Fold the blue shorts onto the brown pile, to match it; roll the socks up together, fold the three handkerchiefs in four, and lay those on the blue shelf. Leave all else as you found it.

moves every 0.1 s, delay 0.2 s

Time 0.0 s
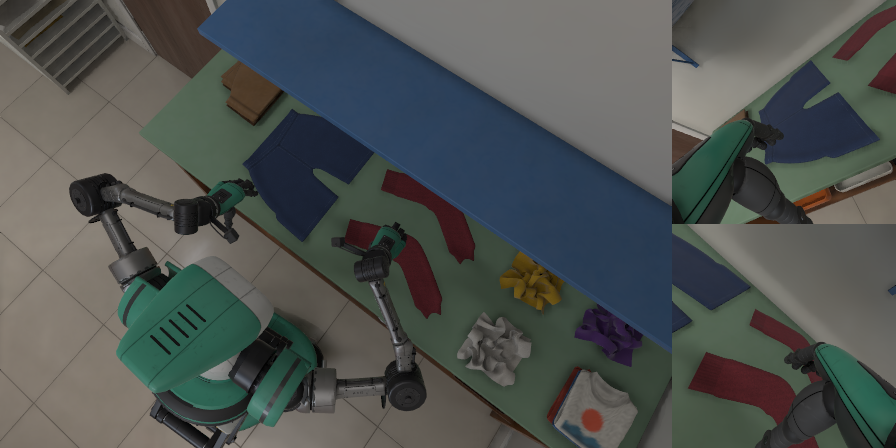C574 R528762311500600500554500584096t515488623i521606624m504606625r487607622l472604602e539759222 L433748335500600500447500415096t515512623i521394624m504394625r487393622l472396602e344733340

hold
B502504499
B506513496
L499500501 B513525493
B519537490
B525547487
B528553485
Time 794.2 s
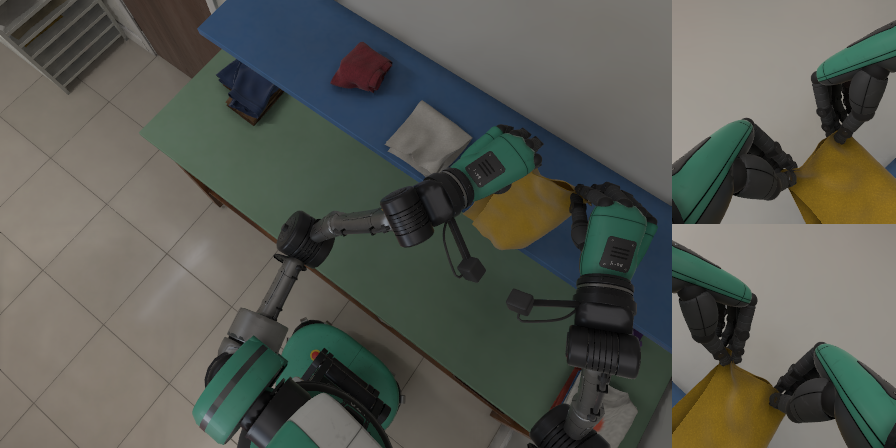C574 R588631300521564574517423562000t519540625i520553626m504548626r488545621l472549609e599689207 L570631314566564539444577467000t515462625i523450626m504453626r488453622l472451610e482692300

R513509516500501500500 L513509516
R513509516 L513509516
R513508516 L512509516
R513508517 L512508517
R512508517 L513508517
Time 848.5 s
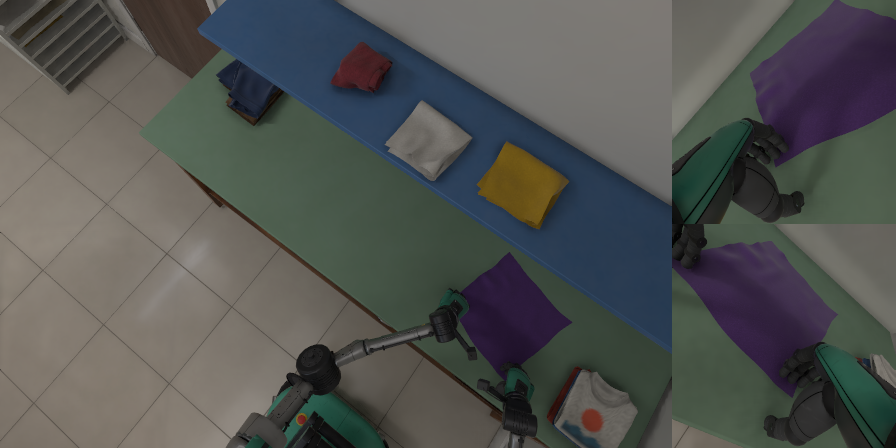C574 R614798220492599491566512574052t515514624i521581625m504580625r488581621l472582609e588773125 L581798266491599493424489436053t515486624i521416625m504419626r487419622l473418609e485761232

R496504496498498501500 L489503491i500507500
R496504495i500497500m500497500 L489503491499498502500i500508500
R496504495499498501500i500499500m500495500 L490502490499498501500i500508500
R496503494 L490502490499498501500i500508500
R496503494m501493500 L490502490i500507500
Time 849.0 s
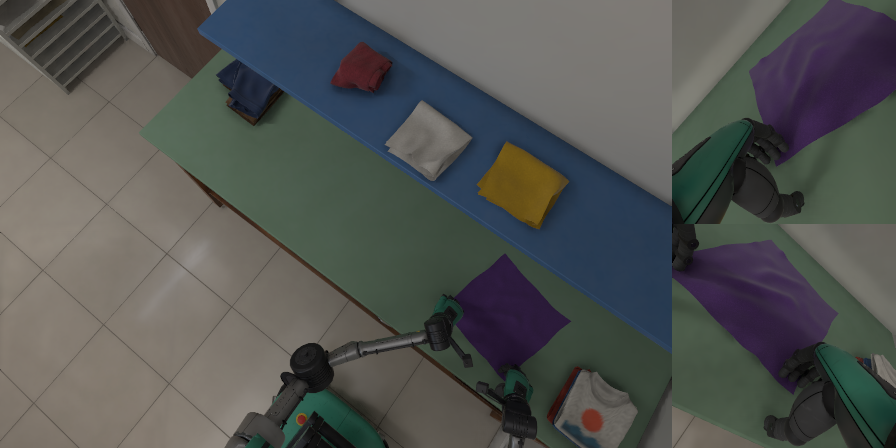C574 R613797218492599491564512575052t515514624i521579625m504583626r488581621l472582609e588773124 L576798263491599492426488434052t515486624i521418626m504420626r487419622l473418609e481765232

R497503494499499502500m501493499 L490502491499498502500
R497503495 L491502490i499505499
R497502495499498501500 L492502489499498501500
R497502495m500501500 L492502489499498501500
R497503495499498501500m500503500 L491502490500497501500i500498500
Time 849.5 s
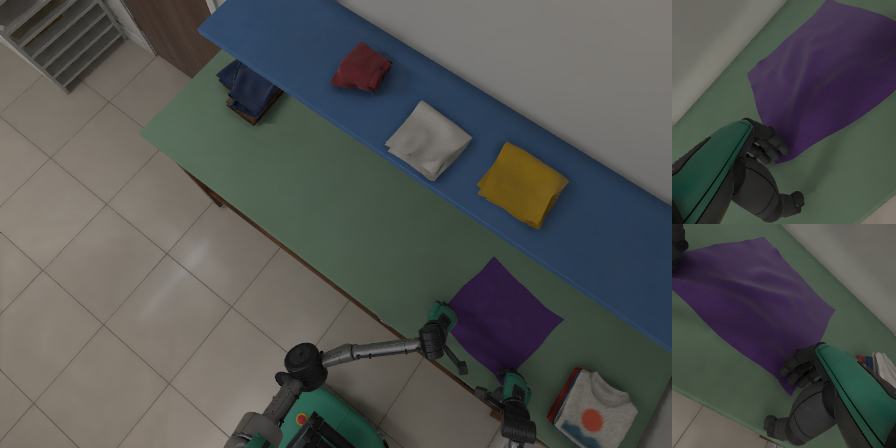C574 R612798216492599491563512577050t515514624i521581625m504576625r488581621l472582609e588773122 L572798258491599492428488432050t515486624i521423625m504420625r487419622l473418609e477769232

R496503495i499497500 L491502490500497501500i501496500
R496503494499498501500i499496500 L492502489499497501500i501495500
R496503494i499494500 L492502489m500503499
R497503494498498501500i500493500 L492502489499498501500m500504499
R497503494 L492502490499497501500
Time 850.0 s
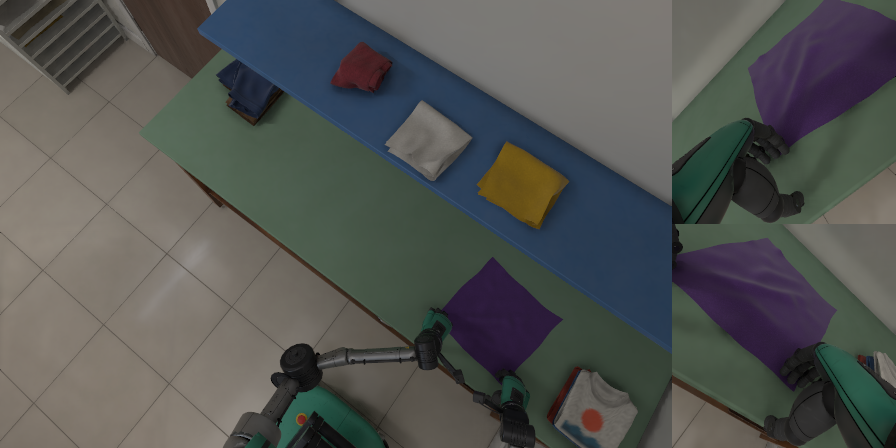C574 R610798214492599491560512579052t515514624i521583625m504579625r488581621l472582609e588773119 L568798253491599492431488428052t515486624i521421625m504418625r487419622l473418609e474772232

R497503495i500492500 L493501491m500504500
R497503495499499500500 L494502493500498501500m500501500
Ri500493500 L496502494i499503501m500499501
R499503497499499501500i500493500 L497502496499499501500
R499503498
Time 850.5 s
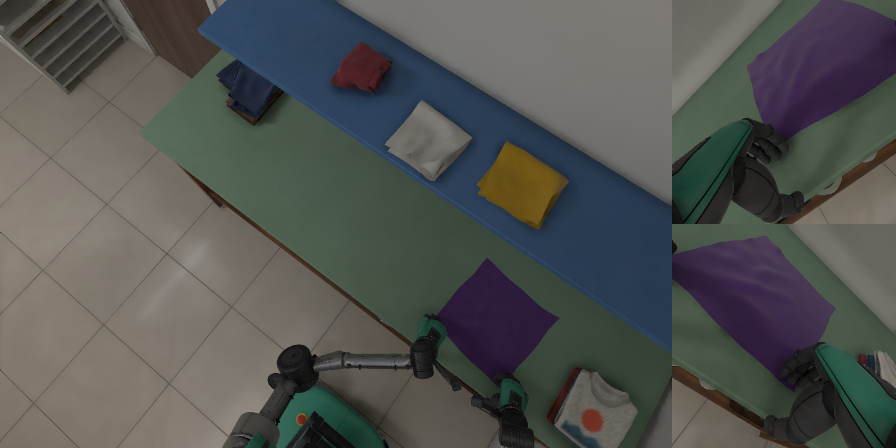C574 R609798213493599490559512580051t515514624i521580626m504579625r488581621l472582609e589773118 L565798249492599492434488426051t515486624i522417625m504422625r487419622l473418609e471775231

Ri501494499 Li500507500m500499500
Li500508500
Li500509499
R499502499t500498500i500499500m499503501r500502500l500503500 L499502499t500504500i500504499m500496500r500496500l500498500
R499497499t500495500i500505500m499506501r500504500l500505500 L500497499t500505500i500501500m500495500
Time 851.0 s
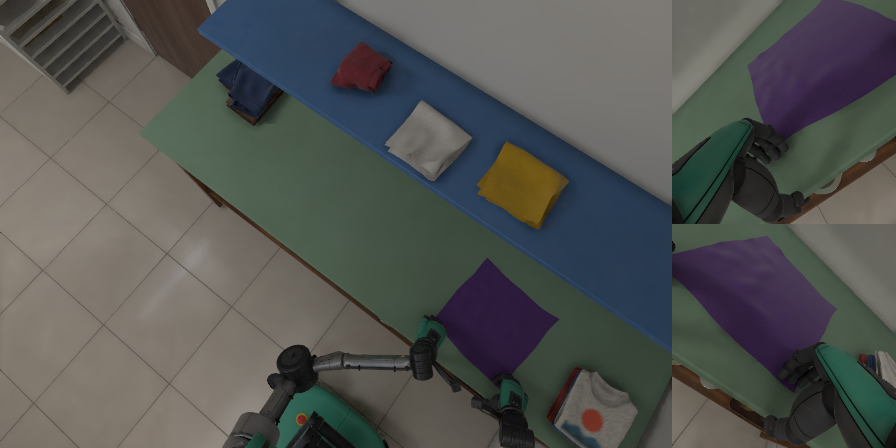C574 R609798212492599490558513580049t515514624i521576625m504579625r488581621l472582609e589774117 L564798249492599491435488425052t515486624i521417626m504420625r487419622l473418609e471775231

R500491500i500508500m499507501 L501491500500500500500i500498500r500496500e501492506
R502486502501499499500i500507500 L502486502501500499500i500496500m500497500l500498500
R503485503502499498500i499505501m500501500 L503484505502501498500i500496500m500499500
R504488505505498496500m501499500 L506488508505501495500
R507492508509498494500i500501500m501498500 L509491512508502493500l500499500
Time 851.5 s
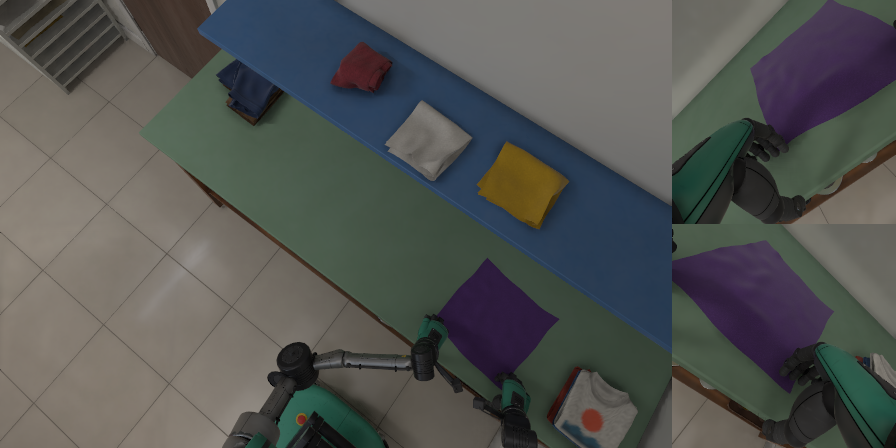C574 R609794213493599490558512581060t515509624i521583625m503586626r488584621l472587609e589773118 L565794249492599492435488425059t515491624i521418625m504415625r487415622l473415609e471773232

R509495511511497493500 L511495515509502492500
R511497513511497493500 L514496517509502491500
R512497513511497493500 L515498517510502491500
R511499511511497493500 L514499517510502491500
R509500508511497493500 L512500515510502491500
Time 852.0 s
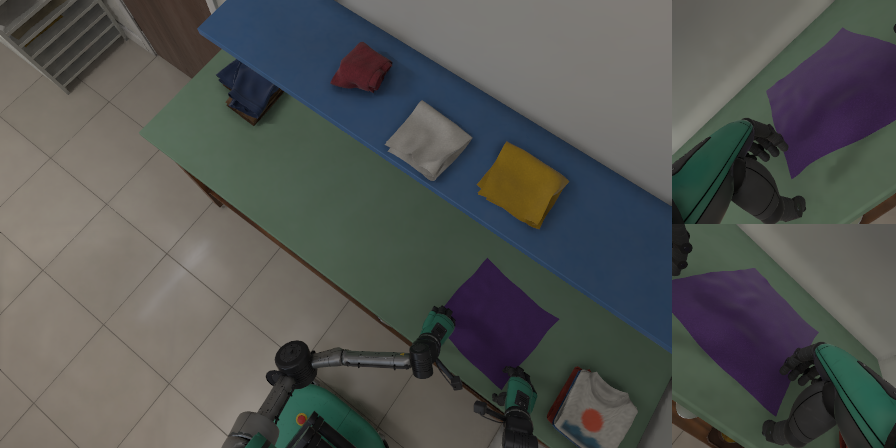C574 R614791218504600506554493584061t515509624i521584625m504585626r488584621l472587609e589773116 L571791257505600505432507427060t515491624i521416625m504415625r487415622l472413609e470772234

R507501507512498493500 L510501514509502490500
R505503506511498494500 L508502511509502491500
R504503504510498495500 L507503509508502492500
R503503502507498496500 L506503506506502494500
R502502501505499497500 L504502505504501496500
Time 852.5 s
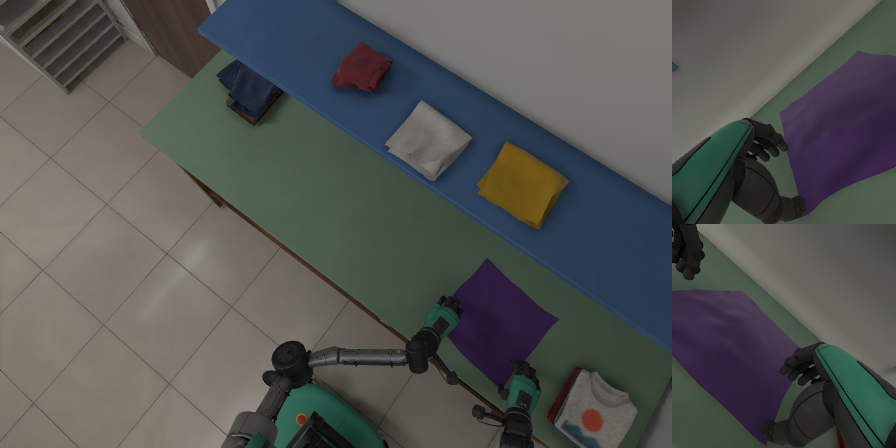C574 R619791223515596525548471582061t515509624i521585625m504585626r488584621l472587609e587776111 L577791264521596521432530433060t515491624i521416625m504415625r487415622l472413609e467774233

R502501501
L500500501501500499500
hold
hold
R500502500501500500500 L501502500500500499500
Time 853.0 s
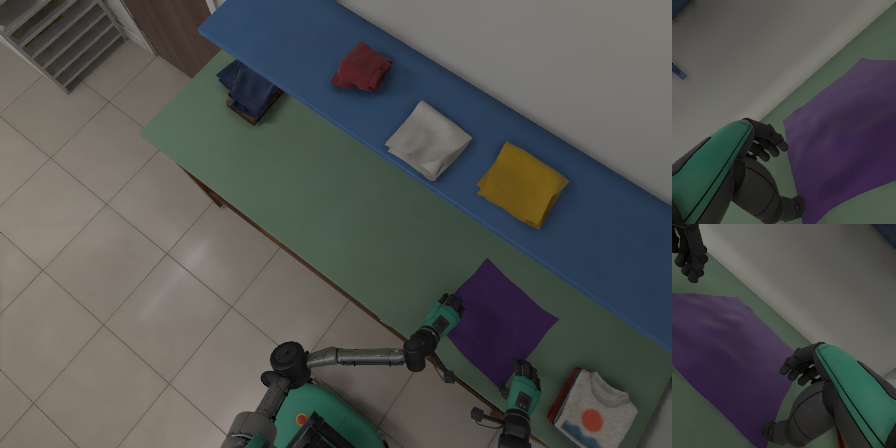C574 R620792224518593531546464581061t515509624i521585625m504585626r488584621l472587609e586777108 L579791266526593526433536435060t515491624i521416625m504415625r487415622l472413609e466775233

R500504501 L501504501
R501506502501500500500 L501506501
R502506502 L501505502
R501506502501500500500 L502506502
R501504502 L502505501500500499500
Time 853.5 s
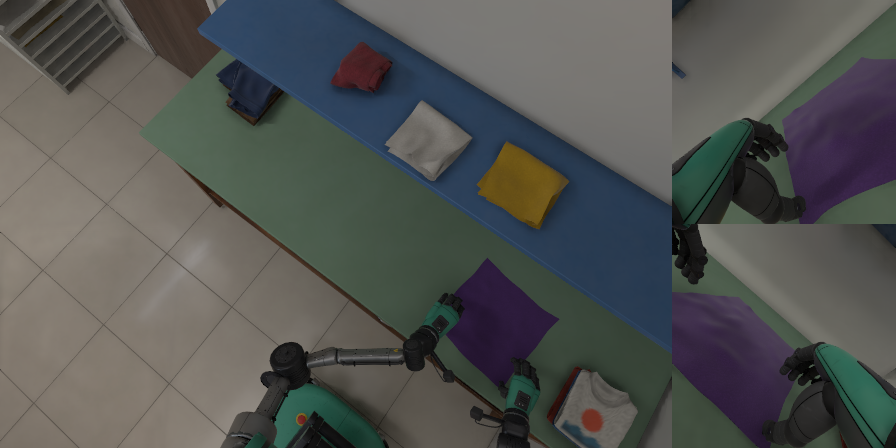C574 R620793225518593532546463581061t515509624i521585625m504585626r488584621l472587609e585778108 L580793267527593526433537435060t515491624i521416625m504415625r487415622l472413609e466776233

L501503500
R500500500
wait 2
R500500500
R500501500 L500500500
L500501500
R500502500
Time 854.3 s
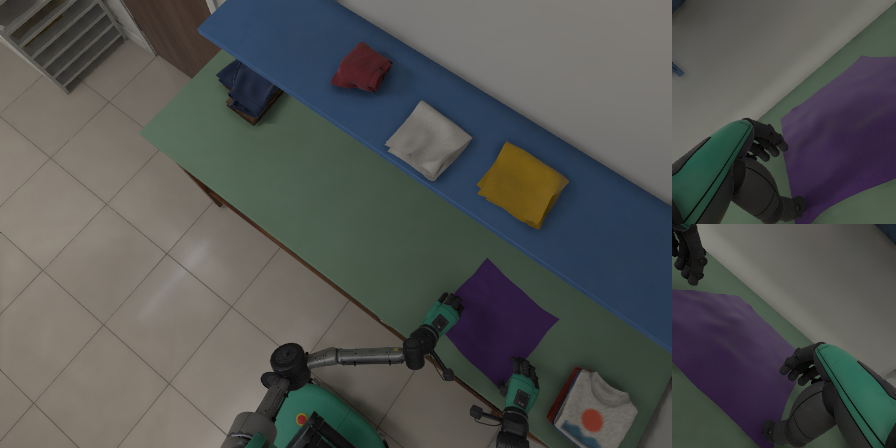C574 R621795225518593533546463580061t515509624i521585625m504585626r488584621l472587609e585778108 L580795267527593526434538435060t515491624i521416625m504415625r487415622l472413609e466776232

L500502501
L501502501
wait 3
L499502500
R500501499 L498502498t500500501
R499501498 L496502495
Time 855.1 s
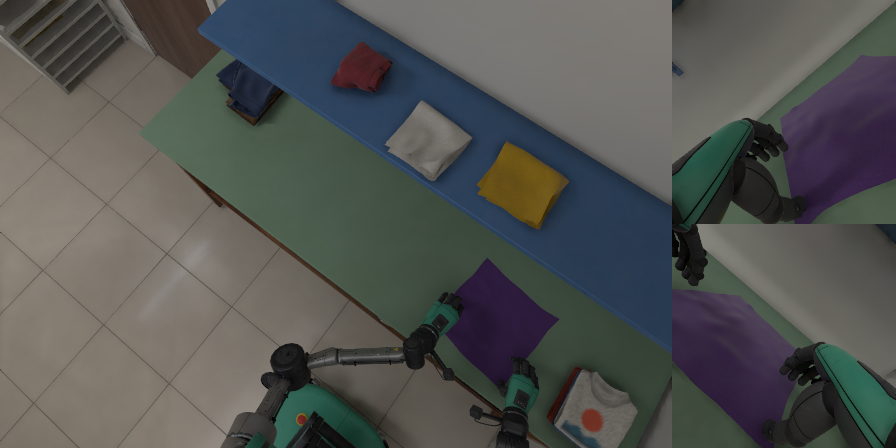C574 R621795225518593533546463580060t515510624i521585625m504585626r488584621l472587609e585778108 L580795268527593526434537435060t515491624i521416625m504415625r487415622l472413609e466776232

R498502497 L494503493
R497502496t500498500 L493503492t500504500
R496502495500501499500 L493504491501500501500t500507500
R496502495t501495500 L493504491t500509500
R496503495t501494500 L493505490t500511500
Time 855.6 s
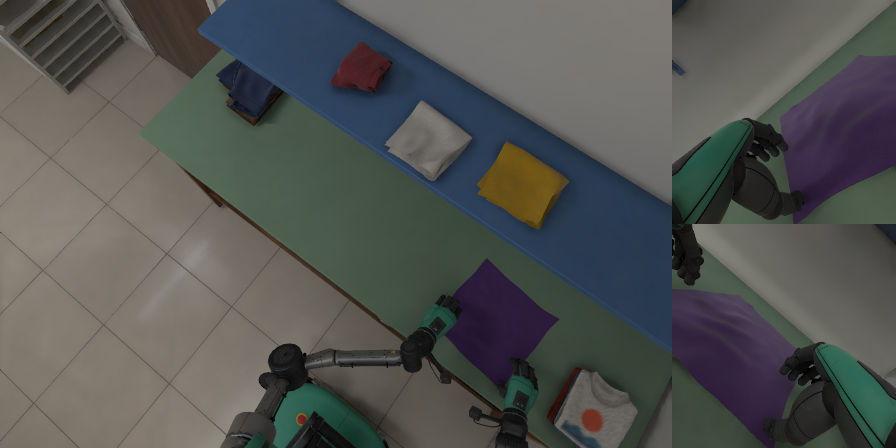C574 R620795224518593533546463580057t515513624i521585625m504585626r488584621l472587609e584778107 L578796265528593526434538435054t515485625i521416625m504415625r487415622l472413609e464778232

R496503495t501492500 L492506490t500512500
R496503495 L492506490t501514500
R496504494t501490500 L492507490t501516499
R496504494t501489500 L492507490t501518499
R495504494t500488500 L492507489t501520499
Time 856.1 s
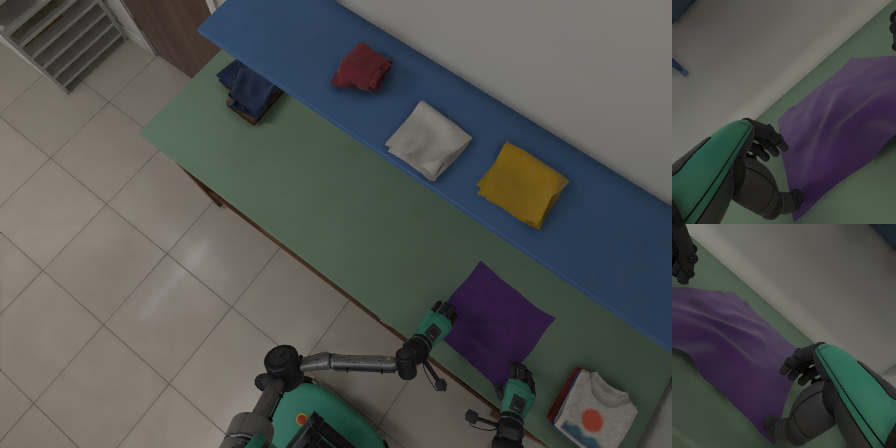C574 R618796222520592533547462580056t515514624i521585625m504585626r488584621l472587609e583779104 L575796261527592527434538436052t515483624i521416625m504415625r487415622l472413609e460780231

R495505494t500486500 L493507489t501523500
R496505494t500485500 L493507489t500524500
R496505494t501484500 L493508490t501525499
R496505494t501483500 L494509492t501526498
R497506495t501482500 L495509493t501527498
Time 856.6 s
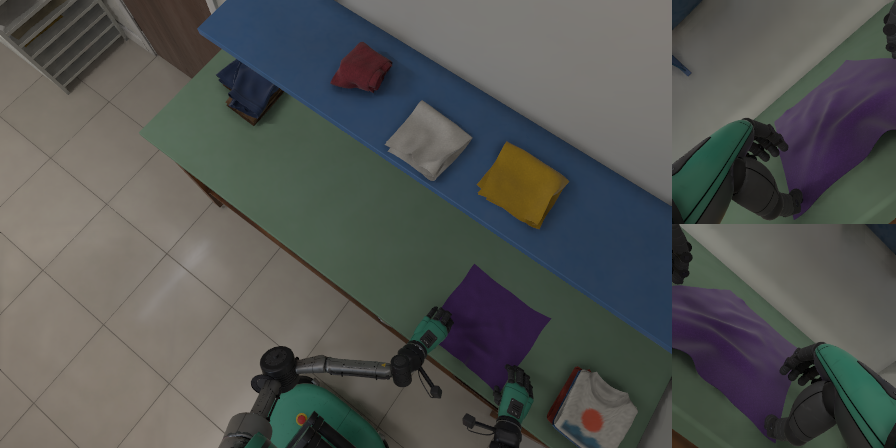C574 R616796220520592533546462580055t515515624i521585625m504585626r488584621l472587609e583779102 L572796257528592527434539436053t515483624i521416625m504415625r487415622l472413609e458781230

R498506497t501481499 L496509494t501527498
Rt501480499 Lt502526498
Rt501479498 Lt502526497
Rt501478498 Lt502525497
Rt501478498 Lt503523497
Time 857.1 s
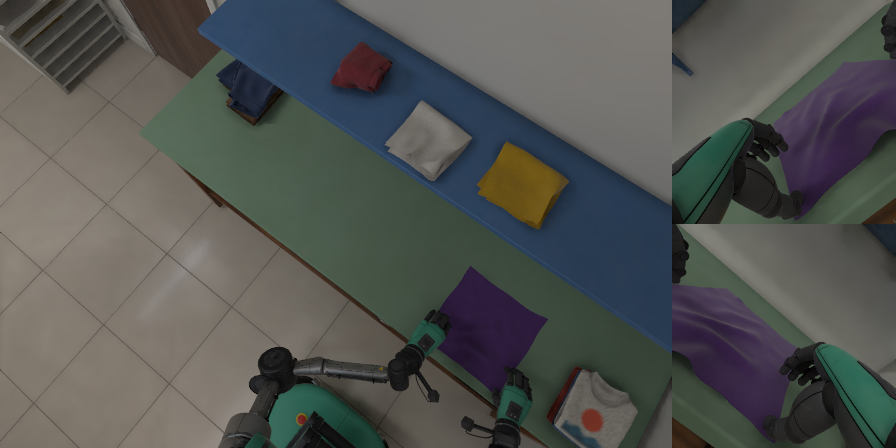C574 R616795218520592533546462580056t515514624i521585625m504585626r488584621l472587609e583779100 L570796255528592527434539436054t515485624i521416625m504415625r487415622l472413609e457782229

Rt501478498 Lt503520498
Lt503517499
R498506497t501480498 L498507496t503516499
R497506495t501481498 L497506494t503516499
R495506494t501483498 L496505492
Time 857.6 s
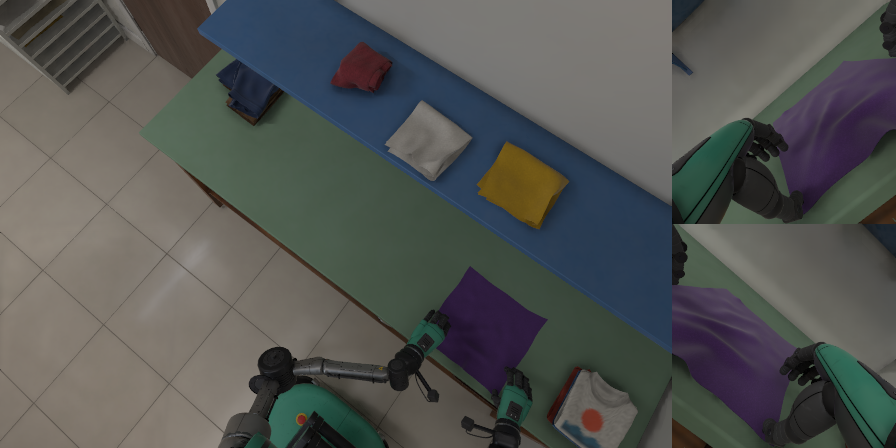C574 R616795218520592533546462580060t515510624i521585625m504585626r488584621l472587609e583779100 L570797255527592527433538436055t516485622i521416625m504415625r487415622l472413609e456782229

R494506493 L495505492
R494506492t501485498 L494504491
R495505492t501486498 L494505491
R496505492t501488498 L494505492
R496505493t501489498 L494505492t501514500
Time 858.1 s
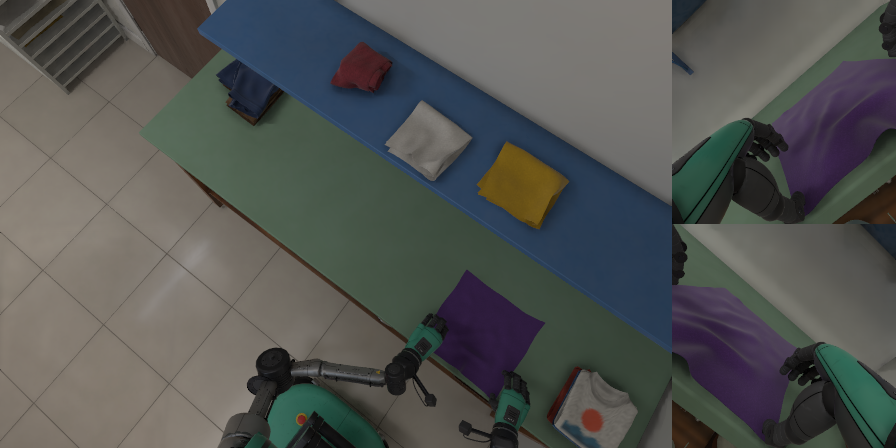C574 R613795216520592533546462580060t515510623i521585625m504585626r488584621l472587609e582779098 L568796252527592527433538436057t517488621i521416625m504415625r487415622l472413609e455783229

R496504494 L494505493t500514500
R496504494 L494505493
R497503495 L495505494
R497503496 L496505495t499513500
Rt499490500 Lt498513500
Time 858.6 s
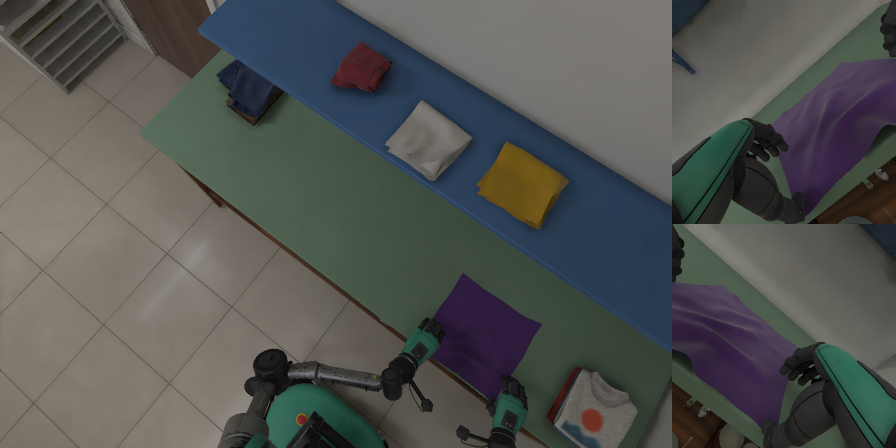C574 R612796213520592533547462580061t516509622i521585625m504585626r488584621l472587609e582778095 L565796249527592527433538436057t518488621i521416625m504415625r487415622l472413609e453784228

Rt499503501
Rt499509502
Rt499509502 Lt498514500
Lt497513499
Rt500503501
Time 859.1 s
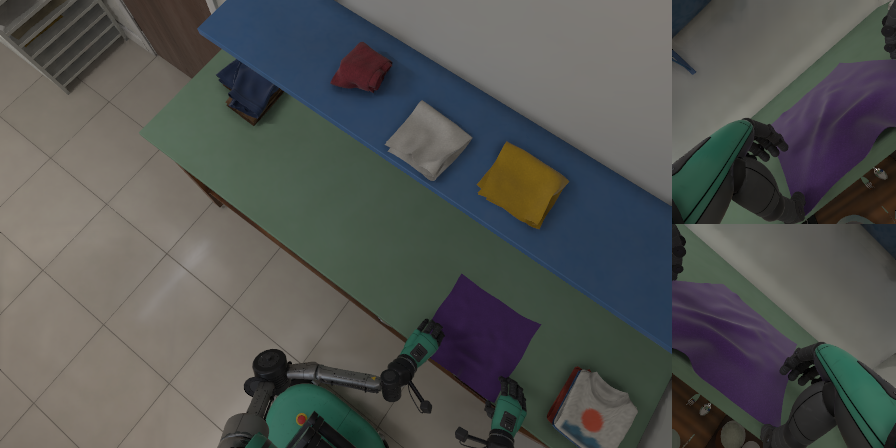C574 R611797212519593532547462580064t515506623i521585625m504585626r488584621l472587609e581778093 L565796249527592527433538436057t517488621i521416625m504415625r487415622l472413609e452784228

hold
R499499498t500503501 L498502499t497513500
R497497496 L498500498
R496494496 L498497499
R496490497t499500500 L499492499t500495502
R497487498 L500491500t501491503
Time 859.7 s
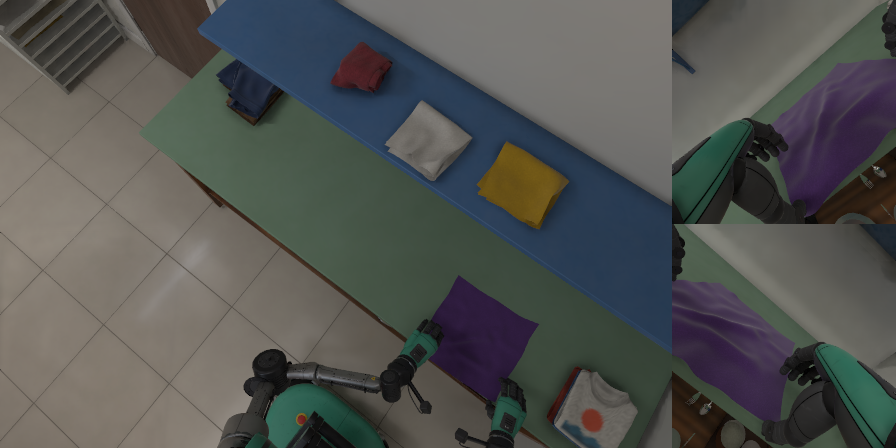C574 R611796211520593532547462580060t515510625i521585625m504585626r488584621l472587609e581777092 L564797248527593526433537436069t514500621i521416625m504415625r487415622l472413609e452785228

R497485499500499501500 L502493500499500500500t501491502
R498485501t500499500 L502494500t501496501
R499488501 L502496500
R499493502 L502497501
R499497503 L502499502
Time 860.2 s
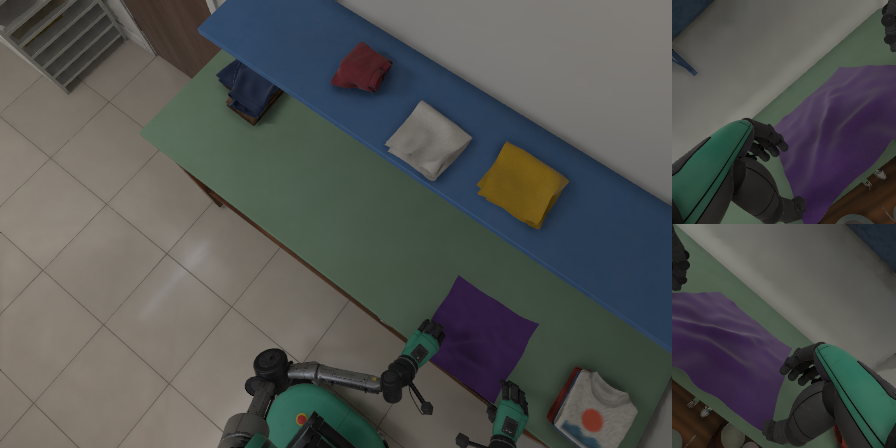C574 R609789210519593533546462580060t515510625i521585625m504585626r488584621l472587609e583776092 L564793248527593526433537435060t515491624i521416625m504415625r487415622l472413609e453784228

R501500505 L502500502
R504501508 L503501503
R506503511 L503501503
R507504512 L503501504
R508505512 L503501503
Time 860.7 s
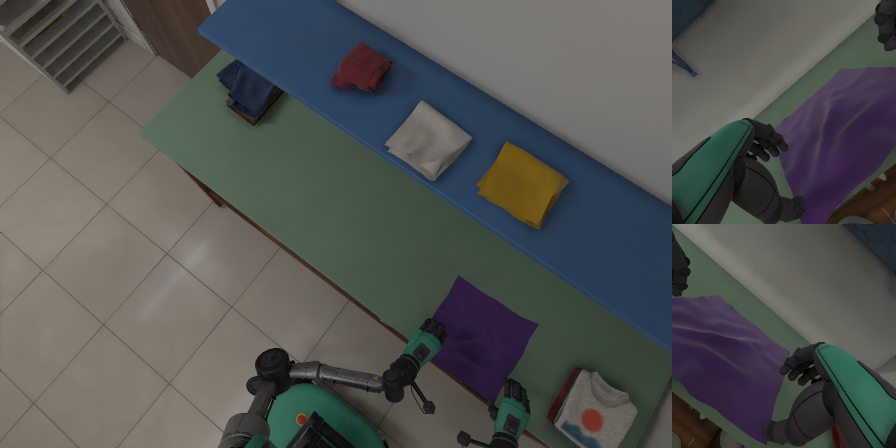C574 R610788213518593533546463580061t515509625i521585625m504585626r488584621l472587609e584776095 L566793249527593526433537435061t515491624i521416625m504415625r487415622l472413609e454783229

R508504511 L503501503
R506504509 L503502502
R504504506 L502501502
R502502503
hold
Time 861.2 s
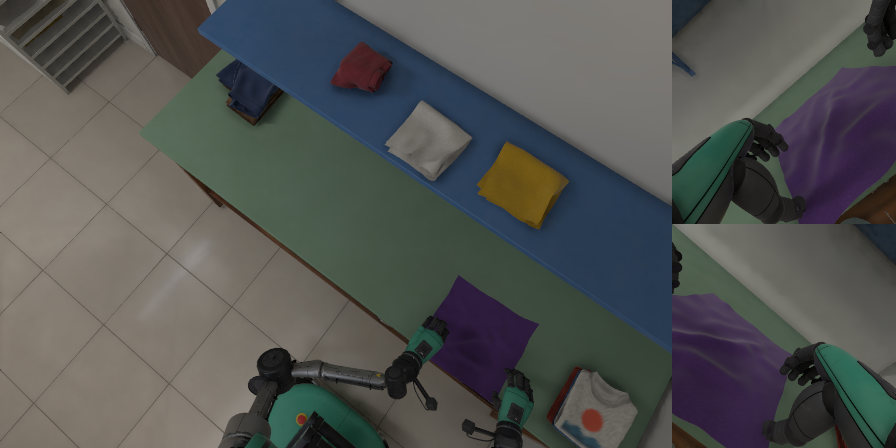C574 R614790218518593532546463581061t515509625i521585625m504585626r488584621l472587609e584778101 L567793251527593526433537435061t515491624i521416625m504415625r487415622l472413609e456783229

hold
hold
R500502500 L500501500
R501503499
R501506499 L500502500
R502506498 L500502500
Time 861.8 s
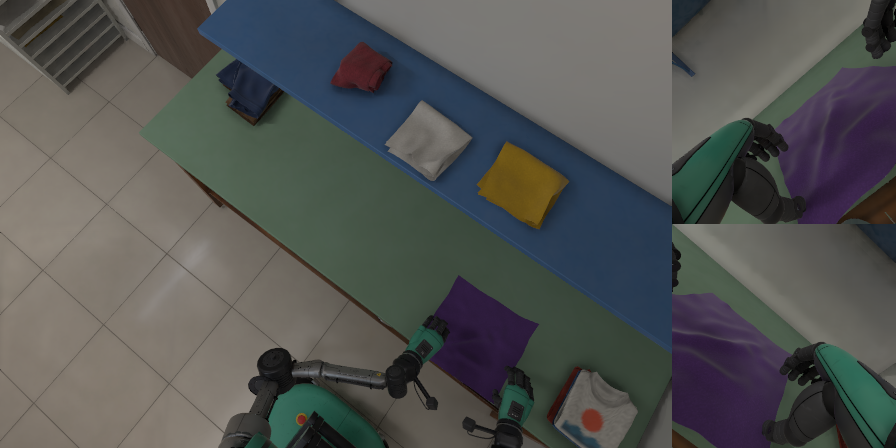C574 R614791219518593533546462580061t515509625i521585625m504585626r488584621l472587609e584778102 L568794251527593526433537435061t515491624i521416625m504415625r487415622l472413609e456783229

R502507498 L500502500e498498502
R502506498 L500502500
R501505499
R501503499
L500500500
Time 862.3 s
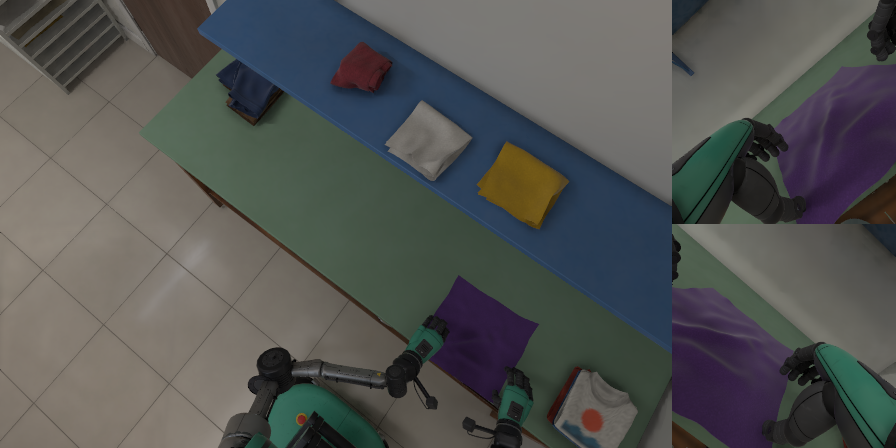C574 R615794218518593533546462580061t515509625i521585625m504585626r488584621l472587609e583778101 L568795251527593526433537435061t515491624i521416625m504415625r487415622l472413609e455783229

R500500500
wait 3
R500500500 L500501500
R500501500
L500501500
R500501500 L500501500
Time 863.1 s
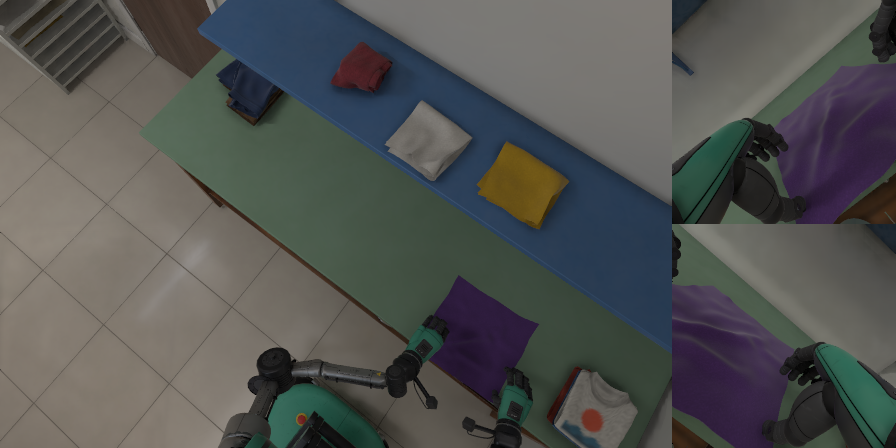C574 R615795218518593533546463580061t515509625i521585625m504585626r488584621l472587609e583778100 L568795251527593526433537435061t515491624i521416625m504415625r487415622l472413609e455783229

L501502501
hold
R500501501t501500499
Lt500499501
hold
R500501500500501500500t501500500 Lt500498501
hold
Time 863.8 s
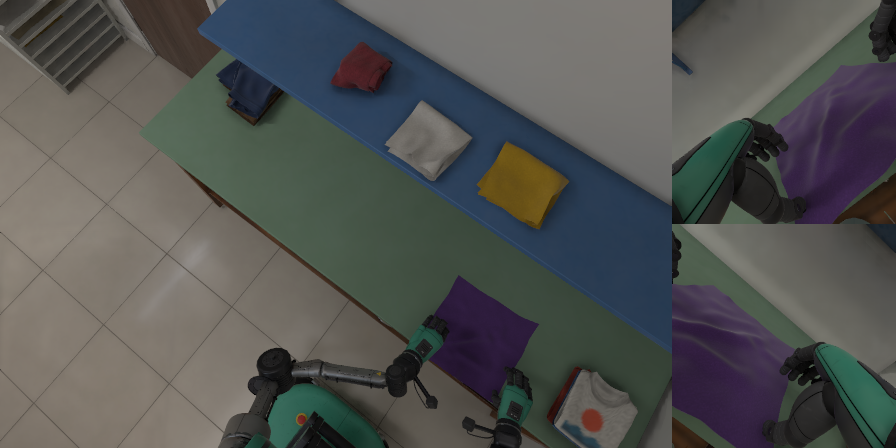C574 R615795218518593532546463580061t515509624i521585625m504585626r488584621l472587609e583778101 L568795251527593526433537435061t515492624i521416625m504415625r487415622l472413609e456783229

Lt500498500
hold
Rt501500501
R499500499 L500502500
R498501498
R497501496 L499502500
R496501495t502497500 L499502500t501498499
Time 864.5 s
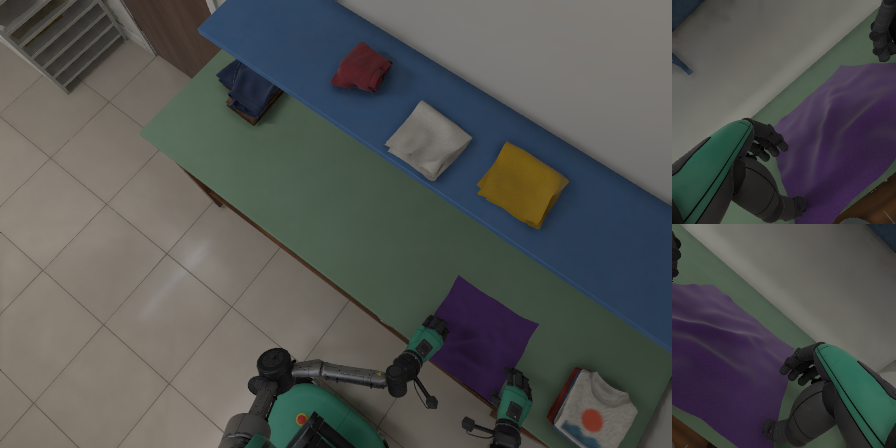C574 R615795218519593532547463580059t515511625i521585625m504585626r488584621l472587609e583779101 L568795251526593525433537435060t515491625i521416625m504415625r487415622l472413609e456783229

R496500495 L499502499
R497500495t501495500
R497500496 Lt501500500
R498501496t501495500 L500500500
R498501497t500495500 L499500499
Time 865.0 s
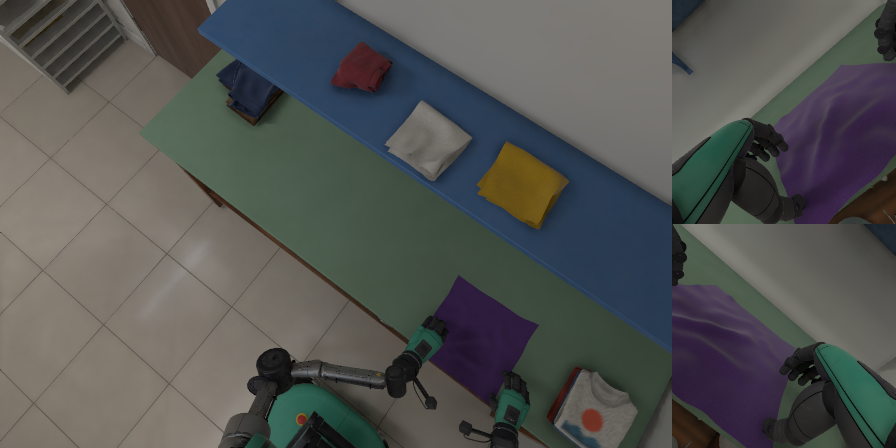C574 R613795216519593532547463580059t516511625i521585625m504585626r488584621l472587609e582779098 L568796251526593526433537435059t515489624i521416625m504415625r487415622l472413609e455783229

Lt501501501
R499500499t500494500
Lt500503501
hold
Rt500494499 Lt501504500
R500500500
R500497500t499494499 Lt501505500
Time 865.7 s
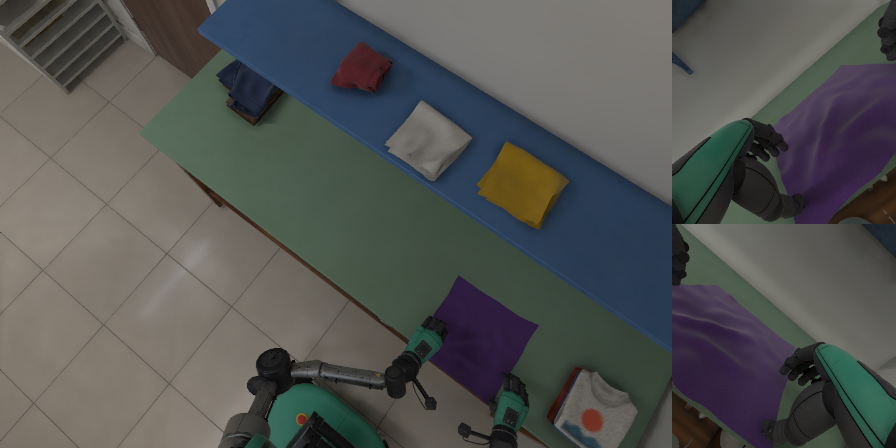C574 R613795215519593532547463580060t516510625i521585625m504585626r488584621l472587609e582778097 L567796251527593526433537435058t515488625i521416625m504415625r487415622l472413609e455783229

R501495501
R502494503t499498500 Lt501505500
R503496505t500503501 L500501500t501506499
R504498508500499499500t500505501
R504500508
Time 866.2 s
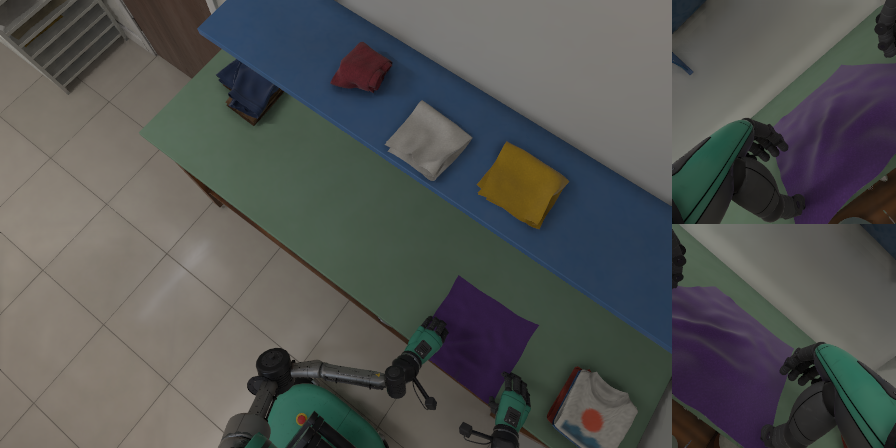C574 R613794215519593532547463580066t515504624i521585625m504585626r488584621l472587609e582778097 L567796251527593526433537435059t515489625i521416625m504415625r487415622l472413609e455783229

R503502505
R501504502 Lt500505500
R501504501
R500504500
R500502500
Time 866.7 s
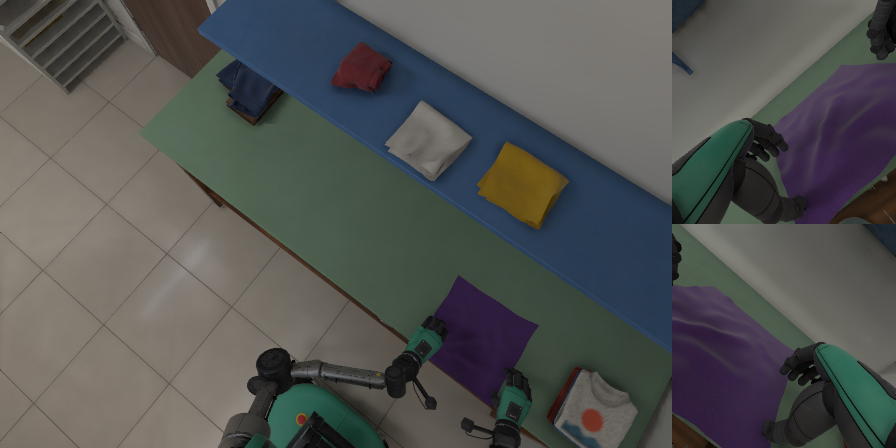C574 R615795218519593532546462581061t515509625i521585625m504585626r488584621l472587609e583778100 L567796251527593526433537435060t515491624i521416625m504415625r487415622l472413609e455783229

Lt500505501
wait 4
R501502501
Rt501500499
Lt500505499
hold
hold
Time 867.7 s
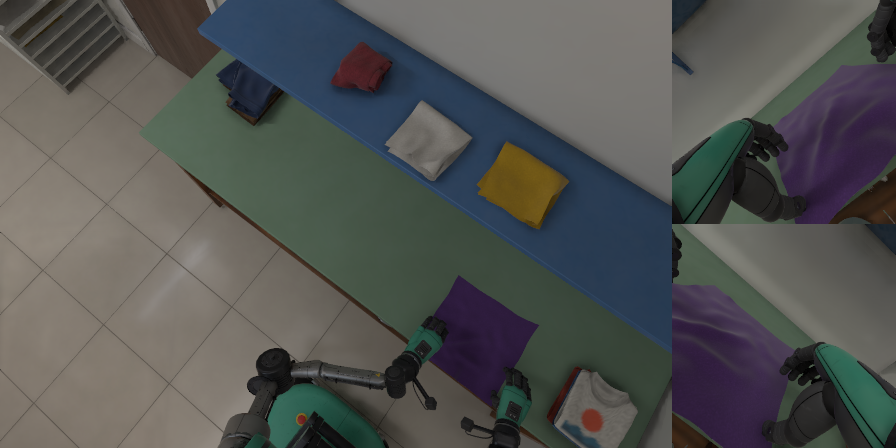C574 R615795218519593532546463581061t515509624i521585625m504585626r488584621l472587609e583779101 L567795251527593526433537435060t515491625i521416625m504415625r487415622l472413609e455783229

hold
R499501500t500500501
R499502499t500501501
R498502497
R497502496
R497502496t501498500
R497501496
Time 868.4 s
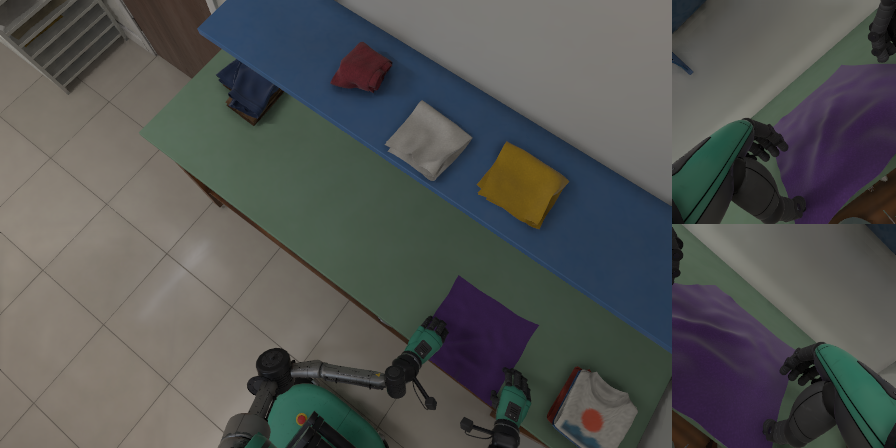C574 R614795217519593532546463581058t515512624i521585625m504585626r488584621l472587609e582779099 L567796251527593526433537435061t515491624i521416625m504415625r487415622l472413609e455783229

R496501496t501494500
R496501496t501493501
R497501496t501492501
R498501496t501492500
R498502497t501491500 Lt500504501
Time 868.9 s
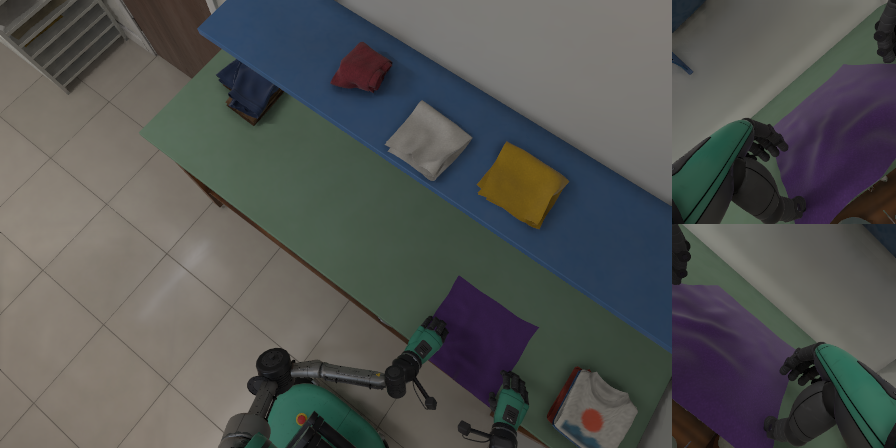C574 R613795216519593532546462580057t515513624i521585625m504585626r488584621l472587609e582779098 L567796251527593526433537435061t515491624i521416625m504415625r487415622l472413609e455783229

R498502498t501490499
hold
Rt501490499
Rt500490500
Lt500505499
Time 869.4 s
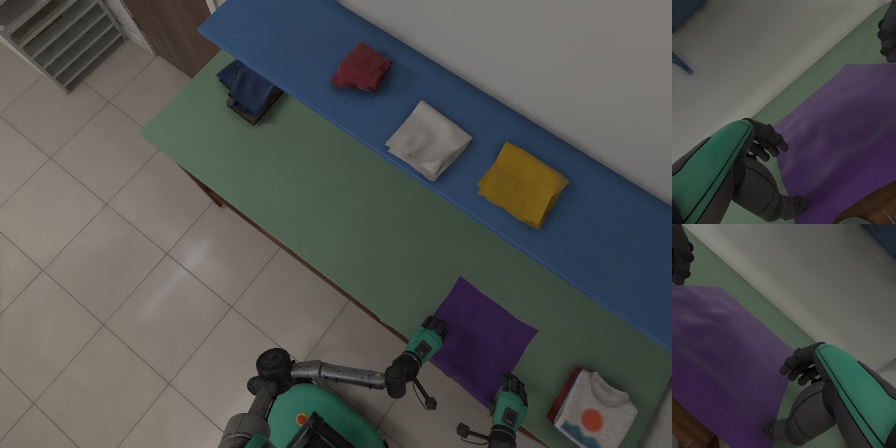C574 R612795215519593533546462580059t515511624i521585625m504585626r488584621l472587609e582779097 L567795251527593526433537435060t515491625i521416625m504415625r487415622l472413609e455783229

R500501499t500496500i500498500m500498500r500499500l500498500 L500501500t500503499i500502500m500502500r500502500l500502500
R500497499t500503500i500497500r500494500l500494500 L500496500t500499499
R500491499501500500500t500501500i500498500r500499500l500499500 L500490500501500499500t500497500i500503500m500502500r500507500l500506500
R498487497505500498500t500505500i500497500m500498500r500495500l500496500 L498486497504500496500t500489500i500506500m500504500r500507500l500506500
R494488492508500496500t499500500i499500500m499500500r500502500l500502500 L494488492507500493500t500499500i500499500m500501500r500499500l500498500
R488492485511500494500t500499500i500501500 L487492484509499491500i500498500l500497500
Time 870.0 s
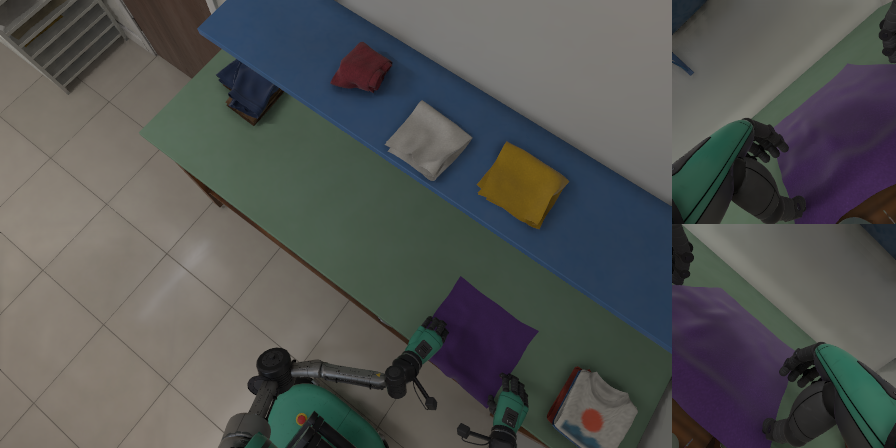C574 R612794215519593533546462580056t515511624i521582625m504583626r488581621l472583609e582778096 L567794251527593526433537435058t515490624i521418625m504417625r487418622l472417609e455783229

R484495480513500493500t500498500 L483495478510499489500t500504500
R482498478513500493500 L481498476511499489500m500499500l500499500e473511489
R483499479513500493500 L482500477511499489500e475509489
R485501481514500493500 L484502480511499489500
R487504482514500493500 L486505482511499490500
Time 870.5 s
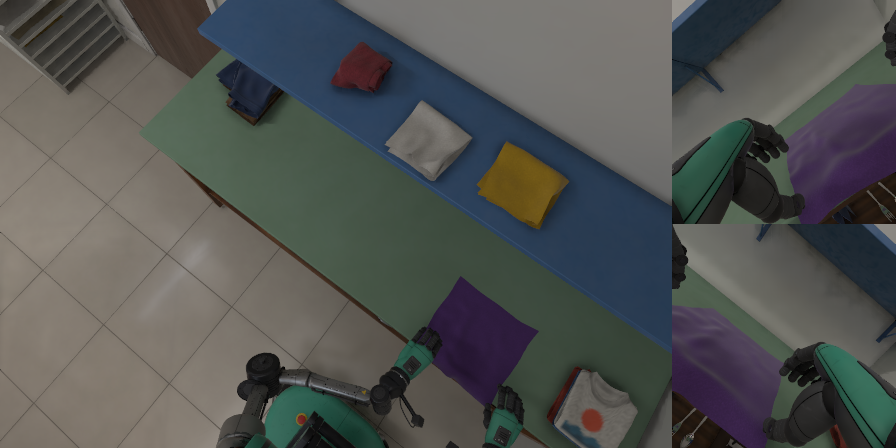C574 R606790208528582549541443571056t515512624i521583625m503583626r488583621l472585609e573781083 L561790243541582540442557442056t515489624i521418625m504418625r487417622l472416609e445787225

R487507483513500493500 L487507483511499490500
R488508484513501493500 L488508483511499489500
R489509485514501492500 L489510485511500489500
R490511487514500492500 L491511488511500489500
R492512491513500492500 L493512491511499490500
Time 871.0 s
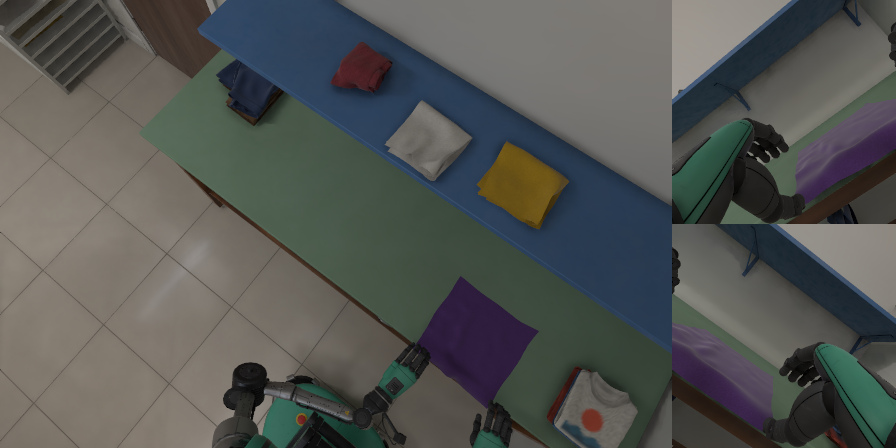C574 R600791199538564567532424556057t515511624i521583625m503583626r488583621l472585609e547788073 L554791234554564555456577454056t515489624i521418625m504417625r487417622l472415609e434791218

R495512494513500493500m501500500 L495512494511499490500e498502497
R496513496514500493500 L497513496511499490500e502501499
R497514497514500493500 L498514498511500489500
R497515498514500493500 L499516498511499489500
R498516498513500493500 L499517498511499490500
